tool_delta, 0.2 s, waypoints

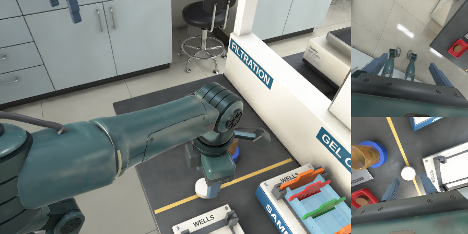R 62 502 296, 0 100 0, 24 0 -97, 55. L -280 316 669, 0 100 0, 67 0 -74, 110. Camera 554, 0 73 68, 100 1 0

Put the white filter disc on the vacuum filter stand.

R500498509500500500496 L500500500
